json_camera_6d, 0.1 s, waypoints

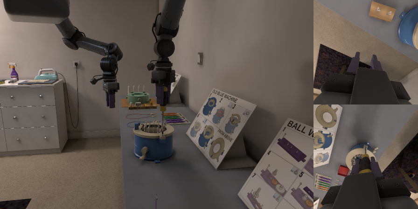R 26 -16 945, -1 97 23, -66 17 -73, 30. L -240 2 1214, 0 97 23, 48 20 -85, 36. Base. Camera 473, 1 -97 -23
{"right": {"position": [0.026, -0.016, 0.945], "rotation": [0.748, 0.159, -0.644, -0.663, 0.167, -0.730], "gripper": 0.030}, "left": {"position": [-0.240, 0.002, 1.214], "rotation": [0.877, -0.111, 0.468, 0.481, 0.198, -0.854], "gripper": 0.036}, "base": [0.000, 0.000, 0.000]}

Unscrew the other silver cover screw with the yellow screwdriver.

{"right": {"position": [0.026, -0.016, 0.945], "rotation": [-0.039, 0.231, -0.972, -0.999, -0.016, 0.037], "gripper": 0.000}, "left": {"position": [-0.240, 0.002, 1.213], "rotation": [0.876, -0.116, 0.468, 0.482, 0.195, -0.854], "gripper": 0.036}, "base": [0.000, 0.000, 0.000]}
